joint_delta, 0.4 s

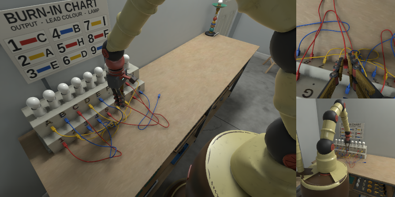R joints 14 27 21 92 0 40 -16, 607 -138 149, -1 0 -100, -3 100 0, 12. Torso joints 221. Base. Camera 279 290 688, 28 -66 -70, -91 -41 2

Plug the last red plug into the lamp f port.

R522611464366504553655488 B500500500
